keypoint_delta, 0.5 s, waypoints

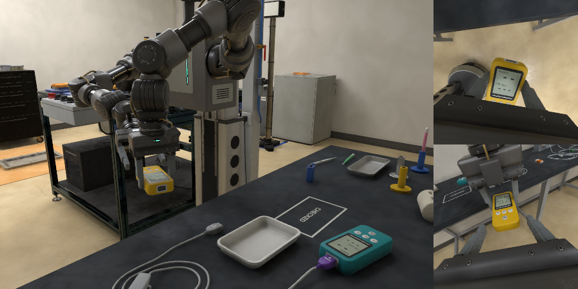R -194 290 840, 40 44 -80, -89 0 -45, 86. L -148 308 752, 0 100 0, -89 0 -45, 64. Camera 352, 0 28 96, 100 0 0

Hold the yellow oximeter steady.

R521528460499500500499500500 L501499500507500505490500495
